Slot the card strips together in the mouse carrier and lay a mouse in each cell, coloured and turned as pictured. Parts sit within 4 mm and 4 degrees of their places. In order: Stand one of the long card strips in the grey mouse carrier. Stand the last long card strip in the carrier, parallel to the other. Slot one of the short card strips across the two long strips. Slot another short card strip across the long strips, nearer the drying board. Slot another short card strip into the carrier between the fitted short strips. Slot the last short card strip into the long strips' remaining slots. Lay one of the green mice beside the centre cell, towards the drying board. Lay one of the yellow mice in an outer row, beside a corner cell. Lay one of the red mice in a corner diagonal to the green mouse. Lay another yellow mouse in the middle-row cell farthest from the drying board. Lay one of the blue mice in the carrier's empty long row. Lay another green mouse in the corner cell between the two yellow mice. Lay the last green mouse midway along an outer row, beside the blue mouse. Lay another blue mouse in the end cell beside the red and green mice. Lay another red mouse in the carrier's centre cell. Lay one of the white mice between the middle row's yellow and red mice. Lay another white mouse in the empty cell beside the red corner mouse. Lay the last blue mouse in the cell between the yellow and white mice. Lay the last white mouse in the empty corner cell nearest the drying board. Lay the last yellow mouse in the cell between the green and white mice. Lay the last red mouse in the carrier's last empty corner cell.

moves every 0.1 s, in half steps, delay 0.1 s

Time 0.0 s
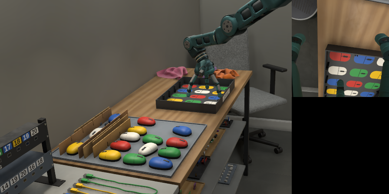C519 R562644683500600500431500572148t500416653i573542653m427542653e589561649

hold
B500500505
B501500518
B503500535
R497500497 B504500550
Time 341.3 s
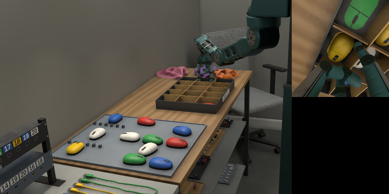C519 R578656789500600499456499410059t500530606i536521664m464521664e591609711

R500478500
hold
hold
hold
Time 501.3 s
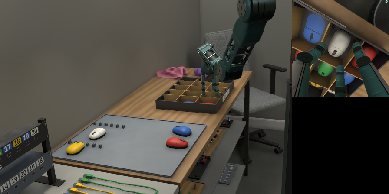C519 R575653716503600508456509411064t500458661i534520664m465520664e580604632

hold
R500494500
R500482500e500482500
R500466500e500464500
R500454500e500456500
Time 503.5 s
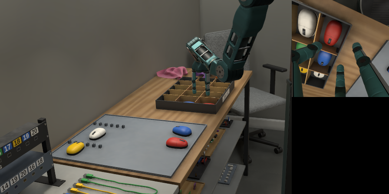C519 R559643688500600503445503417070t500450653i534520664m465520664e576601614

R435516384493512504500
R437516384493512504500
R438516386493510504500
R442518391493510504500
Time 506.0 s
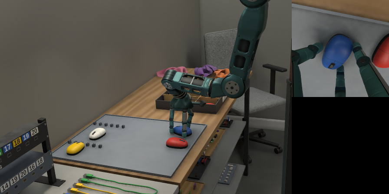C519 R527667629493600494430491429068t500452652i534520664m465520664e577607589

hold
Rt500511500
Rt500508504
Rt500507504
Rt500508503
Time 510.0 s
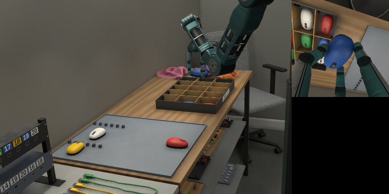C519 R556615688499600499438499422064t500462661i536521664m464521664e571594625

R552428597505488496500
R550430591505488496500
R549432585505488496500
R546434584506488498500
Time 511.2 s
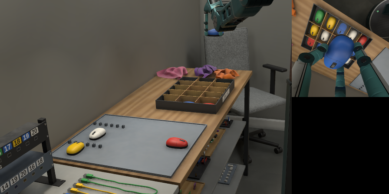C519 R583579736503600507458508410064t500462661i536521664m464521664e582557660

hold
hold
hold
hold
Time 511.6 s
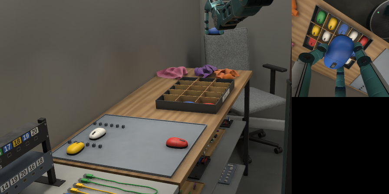C519 R584578736504600508458509410064t500462661i536521664m464521664e582556660

R500502500
R500508500e500508500
R499516498e500516500
R499524498e500524500
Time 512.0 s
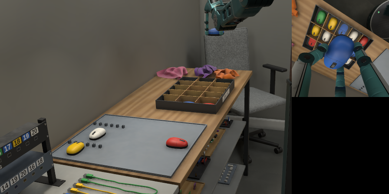C519 R584579736504600508458509410064t500462661i536521664m464521664e582557660

R500530500e500532500
R500538500e500540500
R500544500e500544500
R500552500e499548498
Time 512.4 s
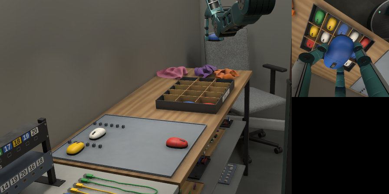C519 R584587736504600508458509410064t500462661i536521664m464521664e582564660

R499550498e499548498
R499542498e500544500
R500540500e500542500
R500542500e500542500
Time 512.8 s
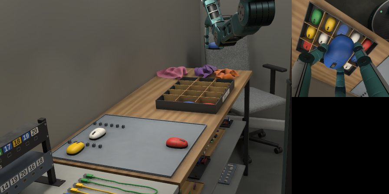C519 R584598736504600508458509410064t500462661i536521664m464521664e582574659

R500542500e500542500
R500542500e500542500
R499540498e500542500
R499540498e500542500
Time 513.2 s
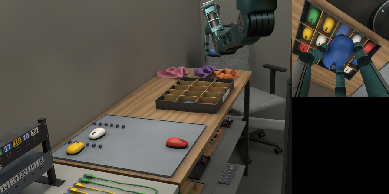C519 R584607736504600508458509410064t500462661i536521664m464521664e582583659

R500540500e500540500
R500538500e500538500
R500536500e500538500
R500540500e500540500
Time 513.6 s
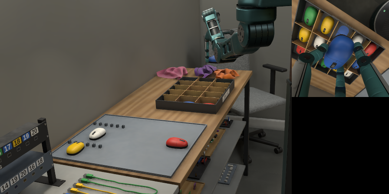C519 R584616736504600508458509410064t500462661i536521664m464521664e582592659

R500540500e500540500
R499540498e500542500
R499542498e500542500
R500538500e500540500
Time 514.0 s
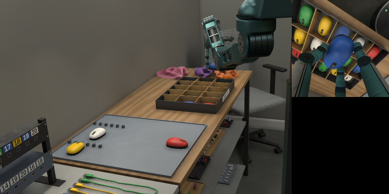C519 R584625736504600508458509410064t500462661i536521664m464521664e582601659

R500538500e501540502
R502540499e500542500
R500540500e500542500
R500542500e500542500
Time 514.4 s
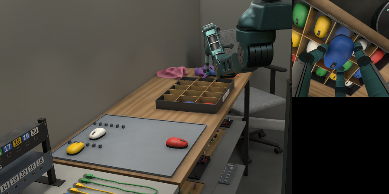C519 R584634736504600508458509410064t500462661i536521664m464521664e582610659

R499542498e500542500
R499540498e500540500
R500538500e500540500
R500538500e501540502
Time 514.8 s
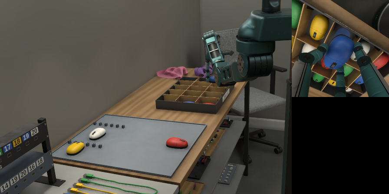C519 R584643736504600508458509410064t500462661i536521664m464521664e582620659

R500532500e499538503
R500524500e499530503
R500516500e500520500
R499508498
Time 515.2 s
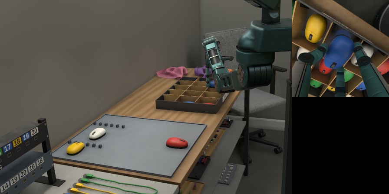C519 R584650736504600508458509410064t500462661i536521664m464521664e582627660

hold
hold
hold
R500512500
R502522499t500506499
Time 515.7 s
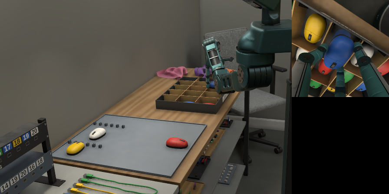C519 R584650736504600508458509410064t500462661i536521664m464521664e582629660

R502534499
R500540500
R500542500
R500540500
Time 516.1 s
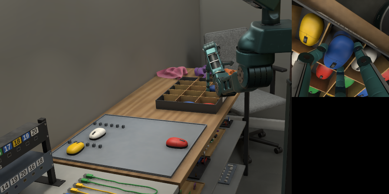C519 R584657736504600508458509410065t500462661i536521664m464521664e582632658

R500534500
R499526498
R499516498
R500510500
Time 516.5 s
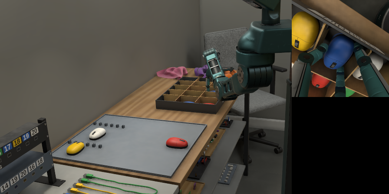C519 R584665736504600508458509410065t500462661i536521664m464521664e582636656

hold
hold
hold
hold
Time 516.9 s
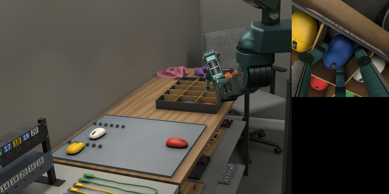C519 R584666736504600508458509410065t500461661i536521664m464521664e582637656

Rt500499500
hold
Rt500499500
Rt500499500
Rt500499500m503498500
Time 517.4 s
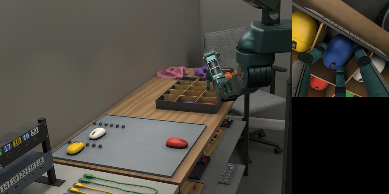C519 R584666736504600508458509410065t500459661i535520664m465520664e582637656

Rt500499500i499499500
Ri499499500
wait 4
R501496502
R501494502
R501492502
R500488500
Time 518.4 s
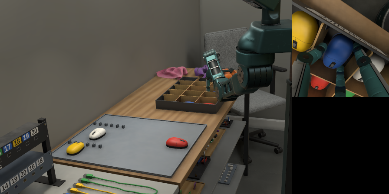C519 R584665736504600508458509410065t500459661i535520664m465520664e582636656

R500482500
R500476500
R500470500t500499500
R500464500
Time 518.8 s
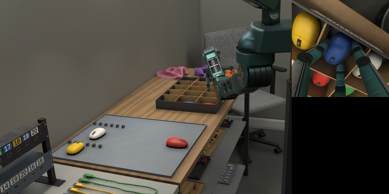C519 R584662736504600508458509410062t500458661i533519664m467519664e582635657

R500462500
R500468500
R499482498
Rt500499500
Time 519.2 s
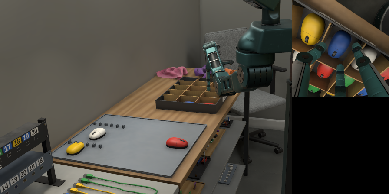C519 R584654736504600508458509410063t500457661i533519664m467519664e582631659

hold
R500500500
R497498499500498500500t500493497
R485494492498496501500t500493497
R469490481498494501500t500493497
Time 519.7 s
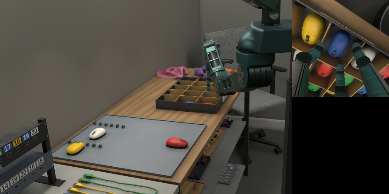C519 R584653736504600508459509409064t500455660i533519664m467519664e582630659

R451488472498490501500t500493496
R440490463497486499500t500496496
R427490456496482499500t500500497
R417490451496480499500t500505497
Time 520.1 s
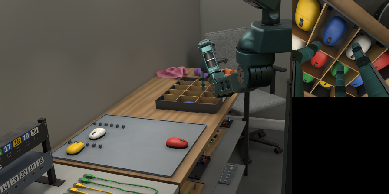C519 R574651731503600507466508406070t500447655i533519664m467519664e577633657

R409492445497476499500
R403494441497474497500
R396492437495472497500
R392492432496470499500
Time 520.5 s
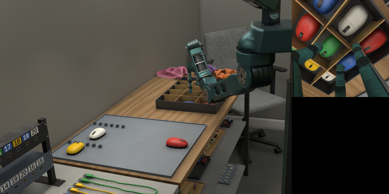C519 R554649719504600505482506402067t500452652i533519664m467519664e566636652

R386494427496468499500
R384494426496468499500
R381494425496468499500
R381496423497466499500
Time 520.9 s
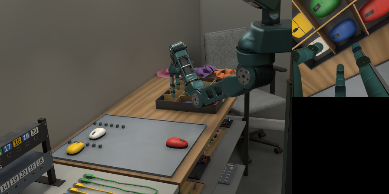C519 R530648703504600503506503400067t500452652i533519664m467519664e553638645

R381496419497464499500
R381496419496464499500
R381498419496464499500
R382500420496464499500
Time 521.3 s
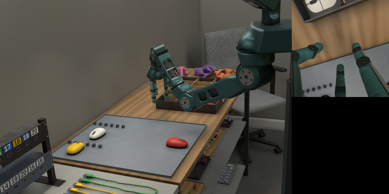C519 R503647686505600502532501405067t500452652i533519664m467519664e539636635

R384500420496464499500
R388500421496466499500
R393502421496468501500
R398504424496468501500
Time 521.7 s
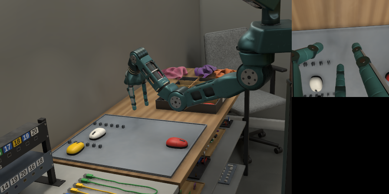C519 R478647668506600500556497418067t500452652i533519664m467519664e527630625

R403506426496468501500
R408506431496470501500
R416510435499474503500
R424512440499476504500
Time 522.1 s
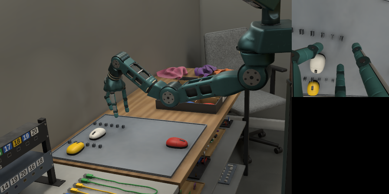C519 R454649650506600499576494435067t500452652i533519664m467519664e516618614

R435514448497478505500
R443516455497482505500
R457520464499486504500
R468524473499490504500
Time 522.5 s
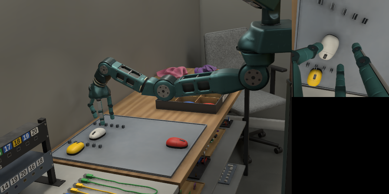C519 R441652640505600498584495447067t500452652i533519664m467519664e513612610

R481528487499494504500
R493528498
R501520502
hold
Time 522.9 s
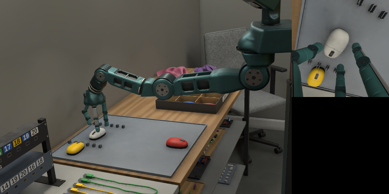C519 R437657636503600498587497451067t500452652i533519664m467519664e512611608

R500500500
hold
R500500500
R498508501500502500500
R498518501
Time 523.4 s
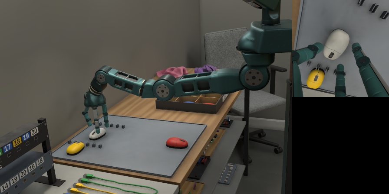C519 R437658636502600498587497451067t500452652i533519664m467519664e512612608

R499526498
R499530498
R500526500
R502520499
